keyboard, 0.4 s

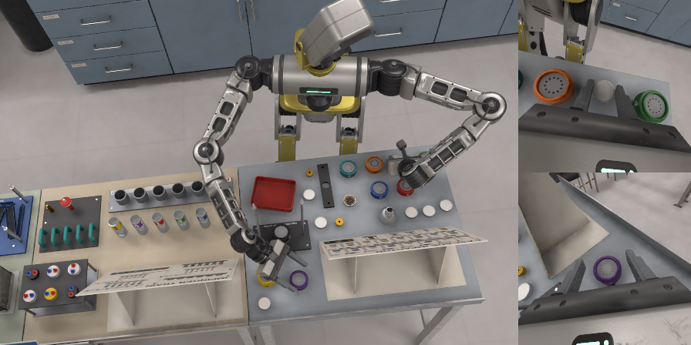R -10 1566 496, 73 58 -35, -43 0 -90, 74. L 342 1596 905, -5 71 71, 100 0 7, 39. Base. Camera 1625, -7 88 48, 100 8 0

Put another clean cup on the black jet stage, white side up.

L> a28 r34 s13 e18 x37
